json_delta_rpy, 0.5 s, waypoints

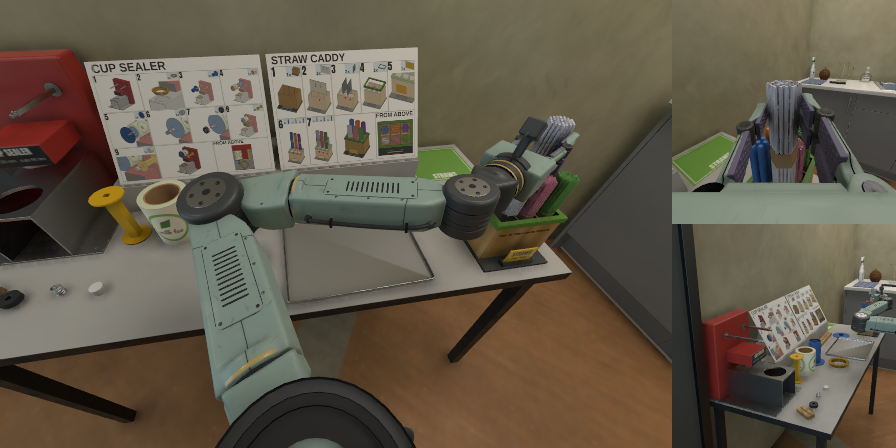R 594 -451 313, 49 -87 5, -87 -49 0, 40. Base. Camera 236 -14 550, 69 -12 -72, -17 -98 0

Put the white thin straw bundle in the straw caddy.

{"arm": {"position": {"x": 1.7, "y": 0.5, "z": -73.8}, "rotation": {"roll": 0.7, "pitch": 0.1, "yaw": 0.0}, "grip": 0.32}, "base": {"forward": 0.0, "left": 0.2, "turn_left": 0.0}}
